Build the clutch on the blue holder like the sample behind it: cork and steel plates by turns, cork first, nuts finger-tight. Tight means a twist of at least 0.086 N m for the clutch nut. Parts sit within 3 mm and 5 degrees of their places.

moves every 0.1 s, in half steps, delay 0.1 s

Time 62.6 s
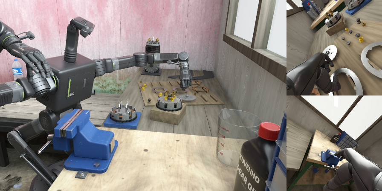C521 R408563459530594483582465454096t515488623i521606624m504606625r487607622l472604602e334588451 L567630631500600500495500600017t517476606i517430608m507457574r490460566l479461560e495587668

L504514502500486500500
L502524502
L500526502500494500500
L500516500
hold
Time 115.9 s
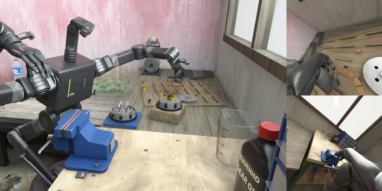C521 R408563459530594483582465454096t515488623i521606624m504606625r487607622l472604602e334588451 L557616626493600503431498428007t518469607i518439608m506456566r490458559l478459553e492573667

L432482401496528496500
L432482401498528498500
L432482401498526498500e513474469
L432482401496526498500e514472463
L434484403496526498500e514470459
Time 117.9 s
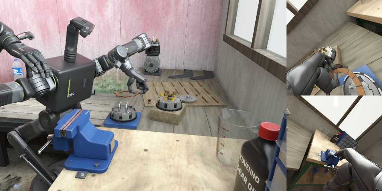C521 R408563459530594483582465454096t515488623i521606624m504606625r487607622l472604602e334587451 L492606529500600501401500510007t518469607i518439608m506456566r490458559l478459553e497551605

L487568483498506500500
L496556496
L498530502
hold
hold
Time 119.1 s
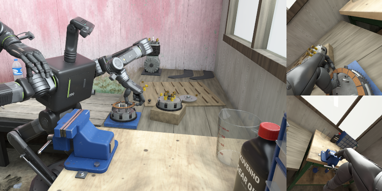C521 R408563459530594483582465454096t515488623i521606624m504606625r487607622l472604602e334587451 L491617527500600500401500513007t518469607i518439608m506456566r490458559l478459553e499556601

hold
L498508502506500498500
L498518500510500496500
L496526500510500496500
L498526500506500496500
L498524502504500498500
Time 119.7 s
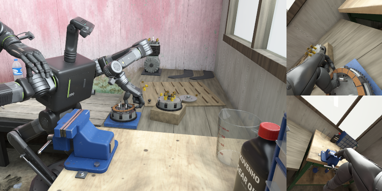C521 R408563459530594483582465454096t515488623i521606624m504606625r487607622l472604602e334587451 L491622527503600506401502513007t518469607i518439608m506456566r490458559l478459553e499558597

L500518504e498500492
L500510504e498498496
hold
hold
hold
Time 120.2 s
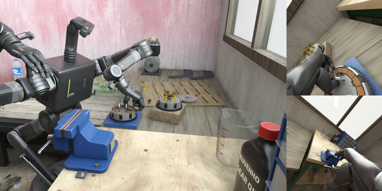C521 R408563459530594483582465454096t515488623i521606624m504606625r487607622l472604602e334587451 L491625527503600507401502513007t518469606i518438608m506456566r490458559l478459554e499558596

L498496502i500503499l500500501
Lt500499500i500501500l500500501
L498496502t500501500i500499500l500500499
L498496502t500502500i500499500l500500499
L498494502t500503500i500498499
L498492502i500497500
L498480502t499505500i499494500m500500501r500501501l501500501
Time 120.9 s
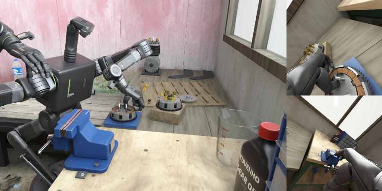C521 R408563459530594483582465454096t515488623i521606624m504606625r487607622l472604602e334587451 L490624527503600507401502513011t518472607i518436608m506456566r489458559l478459553e499558596

L500466502i499494500m500501504r500502503l501501504
L500448502m500501505r501502504
L500440504m500500505l500500503
L500440504m500500504r500500502l500500502
L498450504r500500502
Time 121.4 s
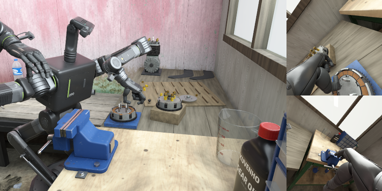C521 R408563459530594483582465454096t515488623i521606624m504606625r487607622l472604602e334587451 L490613527503600507401502513018t517476607i517430608m506456573r490460563l478460557e497553598

L498468502r500500502
Lr500500502l500500501
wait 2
Lt500501501i499499502l501501500
Lt501506508i498492510
Lt501518516i498479517
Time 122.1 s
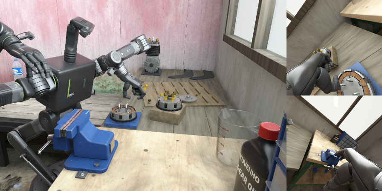C521 R408563459530594483582465454096t515488623i521606624m504606625r487607622l472604602e334587451 L490609527503600507401502513019t517477607i516429609m506457574r490460566l479461559e496551599

Lt501528515i499472513
Lt498528507i500478505l500500501
Lt499517501
Lt498507500i501494499
Lt498503499
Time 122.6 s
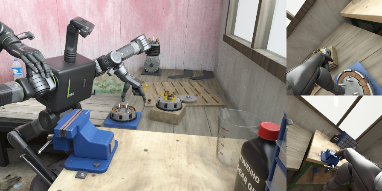C521 R408563459530594483582465454096t515488623i521606624m504606625r487607622l472604602e334587451 L490609527503600507401502513068t517510623i515397624m506457574r490460566l479461560e496551599

hold
hold
L500470502t500492502i500505502
L502438504t500486502i499511502e484470511
L504408508498502500500t500486501i499511501e477456521
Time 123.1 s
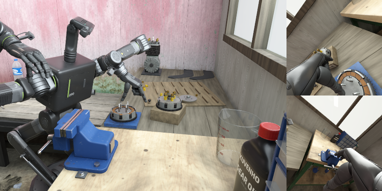C521 R408563459530594483582465454096t515488623i521606624m504606625r487607622l472604602e334587451 L490606527503600507401502513066t515508624i516397625m506457574r490460566l479461560e495549600

L513402515498506500500i500512500e472446537
L536420536498518500500i500510499e489464573
L563446559498528502500i500512500e515498603
L577474577496536502500t500499498i500513500e531532621
L582492578496540502500t500493499i500513500e537558620
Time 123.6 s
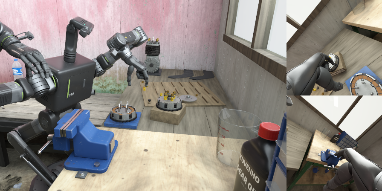C521 R407563459530594483582465454096t515488623i521606624m504606625r487607622l472604602e334587451 L497588533503600505403502524045t515495625i515415625m506457574r490460566l479461560e493543613

L582502578496540502500t500488500i500511500
L581506576498540502500t500488500i500505500
L579510575498538502500t500489500i500503500
L581512576498540502500t500501500i500502500
L582512578498540502500t500498500i500507499m500500499r500500499l500500499
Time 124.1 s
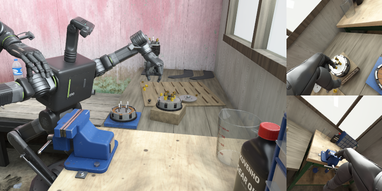C521 R408563459530594483582465454096t515488623i521606624m504606625r487607622l472604602e334588451 L519589553502600502418501557023t515481624i515429625m506457574r490460566l479461560e500562646

L581512576498540502500t500498500i500501500m500500501r500499500l501500500e489552571
L581514576498540500500t500495500i500499500m500500501r500500501l501500500e487542559
L581516576500540500500t500499500r500500501l500500501
L579516577500538500500t500497499i500503499m500500499r500500499l500500499
L579518577500538500500t500498500i500499500m499500500r500500499l499500500
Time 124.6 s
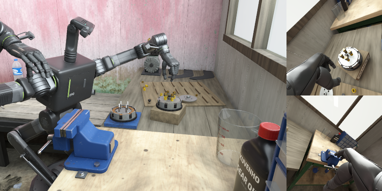C521 R408563459530594483582465454096t515488623i521606624m504606625r487607622l472604602e333587451 L540593571500600500442500581021t515479624i515430625m507457575r490460567l479461560e497573659

L581518574500540500500t500497500i500501500
L579518575500540500500t500494499i500505499m500500498r500500499l500500499
L579520575500540498500t500490498i501510498m500500497r500500497l501499497e515510479
L577526573500540498500t500501501i500497501m500500501r500500501l501500500e519506467
L571544567500536498500m500500502e522510461
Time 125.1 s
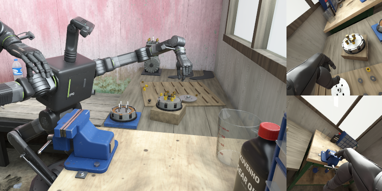C521 R408563459530594483582465454096t515488623i521606624m504606625r487607622l472604602e334588451 L560598590499600500472500596008t515471623i516438624m506457572r490460564l479460558e500577657

L561566557502532498500i499493501
L540584540502520498500t500502500l500500501
L521588523500512498500
L508578510
L502558504
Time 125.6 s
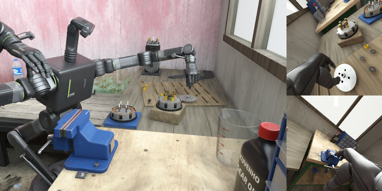C521 R408563459530594483582465454096t515488623i521606624m504606625r487607622l472604602e334588451 L572617600500600500491500600018t515476624i515430625m506457574r490460566l479461560e503585652

L498530500
hold
hold
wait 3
L498498500
hold
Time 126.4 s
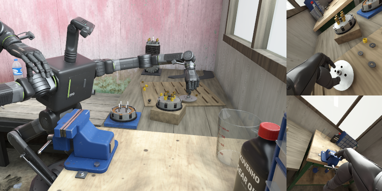C521 R408563459530594483582465454096t515488623i521606624m504606625r487607622l472604602e334588451 L572623600500600500491500600018t515476624i515430625m506457574r490460566l479461560e503587653

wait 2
L498510498
L498522496500502500500
L498526498
L500520500
L498512500
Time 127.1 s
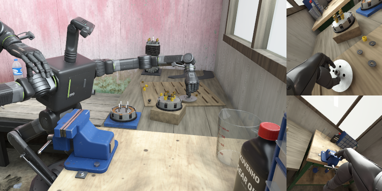C521 R408563459530594483582465454096t515488623i521606624m504606625r487607622l472604602e334588451 L572627600500600500492500600018t515476624i515430625m506457574r490460566l479461560e503589653

L498504500
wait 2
Lt500495500i500504500
hold
Lt500495500i500504500
Lt500496500i500504500
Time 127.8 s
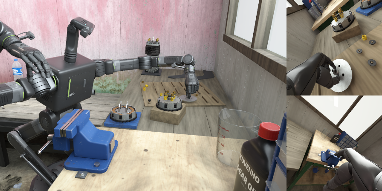C521 R408563459530594483582465454096t515488623i521606624m504606625r487607622l472604602e334588451 L572628599500600500492500600012t515472624i515433625m506457574r490460566l479461560e503589653

Lt500496500i500504500
Lt500496500i500504500
Lt500496500i500505500
Lt500497499i500503499
Lt500492497i501508497m500500498r500500498l500500498
Lt501487495i502513495m500500497r500500497
L498490502t501486496i502513496m500500497l501500497
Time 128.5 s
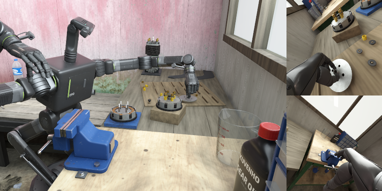C521 R408563459530594483582465454096t515488623i521606624m504606625r487607622l472604602e334588451 L572628599500600500492500600006t515468624i515438625m506457573r490460565l479461559e503589653

L498474502m500500497r500500497e502482496
L498452500m500500497r500500497l501499497
L498430500i502513496m500500497r500500497
L488416493m500500497r500500497l500500498
L471406479500502500500m500500497r500500497l500500498
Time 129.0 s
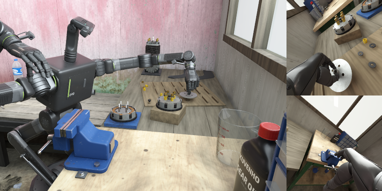C521 R408563459530594483582465454096t515488623i521606624m504606625r487607622l472604602e333588451 L572621600500600500492500600005t515468624i515438625m506456569r490460561l479460555e503585652

L448416462502504500500
L430430447500504500500m500500497r500499498l500499498e489474519
L417448440500506500500
L413460436500506500500
L411466434500506500500m500499498r499499499l500499499
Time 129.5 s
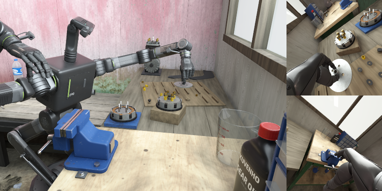C521 R408563459530594483582465454096t515488623i521606624m504606625r487607622l472604602e333588451 L557601588501600500496500600005t515468624i515438625m506456564r491459558l479459552e501578656

L409470432500506502500
L409472432498506502500e496484502
L409474432498506502500r500499499
L409476434500506500500
L409476432500506500500
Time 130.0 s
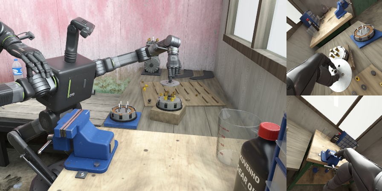C521 R408563459530594483582465454096t515488623i521606624m504606625r487607622l472604602e334588451 L535595571500600500501500600006t515468624i515438625m507455563r490458556l478458551e500575655

L409476432498506500500
L409478432e507476470
L407480432500506500500e506470464
L409482434500506500500e508470458
L407484432500506502500e508472454
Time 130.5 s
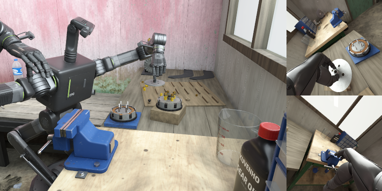C521 R408563459530594483582465454096t515488623i521606624m504606625r487607622l472604602e333587451 L512590554501600500505499600006t515468624i515438625m507455563r490458556l478458551e502569647

L409482432498506502500e508472448
L409484432500506500500e505468442
L409484434498506500500e501464438
L409498436500506500500
L415522440498506500500
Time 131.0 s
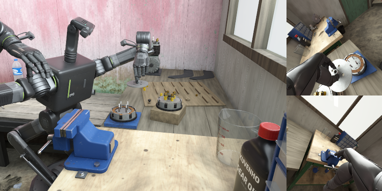C521 R408563459530594483582465454096t515488623i521606624m504606625r487607622l472604602e334588451 L489587536500600500510500599006t515468624i515438625m507455563r490458556l478458551e503561632

L436552453
L461576472e509516472
L484580491e510522494
L494568500
L498542504
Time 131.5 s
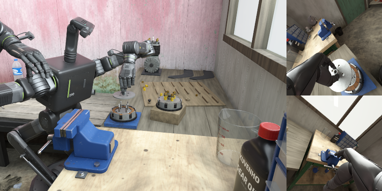C521 R408563459530594483582465454096t515488623i521606624m504606625r487607622l472604602e334587451 L478602527500600500512500599006t515467624i515438625m507455563r490458556l478458551e505564626

L498520502
L500502502500502500500
hold
L500496504500500500500
hold
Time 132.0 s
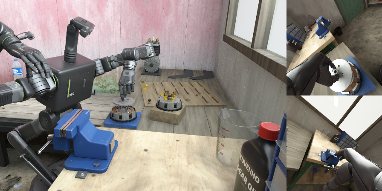C521 R408563459530594483582465454096t515488623i521606624m504606625r487607622l472604602e334587451 L478606527500600500513500599006t515467624i515438625m507455563r490458556l478458551e505566626

hold
hold
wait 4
L498498502498502500500
L498500502498506500500
L498502502498506500500
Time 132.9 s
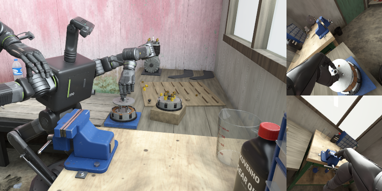C521 R408563459530594483582465454096t515488623i521606624m504606625r487607622l472604602e334587451 L478607528500600499514500599006t515467624i515438625m507455563r490458556l478458551e505566626

L498506502498506500500
L496512502
L498518504
L498528504
L498536504
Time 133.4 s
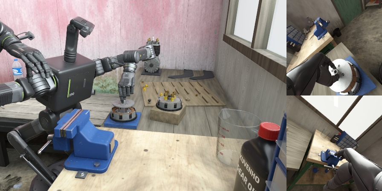C521 R408563459530594483582465454096t515488623i521606624m504606625r487607622l472604602e334587451 L477611528500600499517501599006t515467624i515438625m507455563r490458556l478458551e506569626

L498540502
L500536502
L500522502
hold
hold
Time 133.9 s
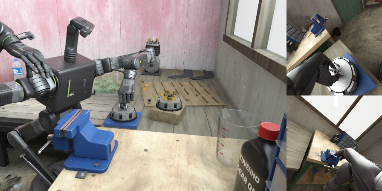C521 R408563459530594483582465454096t515488623i521606624m504606625r487607622l472604602e334587451 L477618528500600499517501599006t515467624i515438625m507455563r490458556l478458551e507572626

hold
L498500502t500494498i501507498e498492498
Lt499500500i500501500
Lt500501500i500499500
Lt500501500i500498500
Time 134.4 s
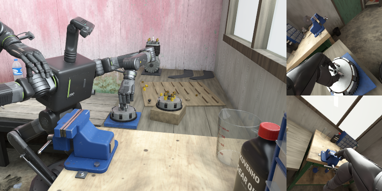C521 R408563459530594483582465454096t515488623i521606624m504606625r487607622l472604602e334588451 L477619527500600499517501599009t515469624i515436625m507455563r490458556l478458551e507571626

L500496502t500502500i500498500
L500490502t500502500i500497500
L500466502t500505500i500496500m500501504r500500503l500501501
L502442506t500505500m500502507r500501504l500502505
L513434527i500498500m500502507r500503505l500501504
L530446553500498500500m500500506r500501505l500501503
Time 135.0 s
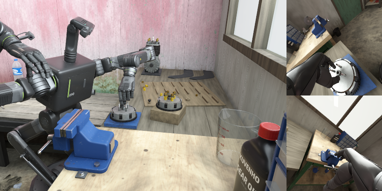C521 R408563459530594483582465454096t515488623i521606624m504606625r487607622l472604602e334588451 L478611528500600499517501598015t515475624i515431625m507457568r490459560l478460554e506569628

L548474580502498500500m500499504r500500504l500500502e490510581
L556500596502498500500m500499503r500499503e484522597
L559516602m500500502r500500502l501500502
L558520600502498500500r500500502
L558524598l500500502
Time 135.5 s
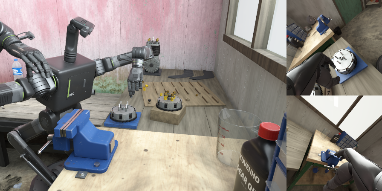C521 R408563459530594483582465454096t515488623i521606624m504606625r487607622l472604602e334588451 L490609549500600499516501599017t515476624i515431625m507457573r490460565l478460557e502575651

L558524598502498500500
L558528600l500500501
L558530598500498500500e453530578
L556532596500498500500l501501501e453522566
L550532586
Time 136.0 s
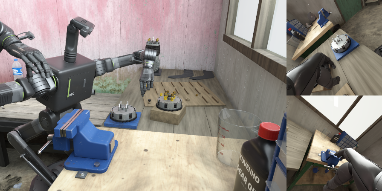C521 R408563459530594483582465454096t515488623i521606624m504606625r487607622l472604602e334588451 L504615570500600500514500599016t515476624i515431625m507457574r490459566l478460559e494583668

L535536561502498500500
L520540535
L507526512
hold
hold
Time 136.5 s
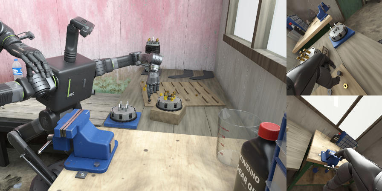C521 R408563459530594483582465454096t515488623i521606624m504606625r487607622l472604602e333588451 L511624583500600500513500599016t515476624i515431625m507457574r490459566l479461560e487587677

L498498500
hold
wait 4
L498512500
L498524500
L498528502
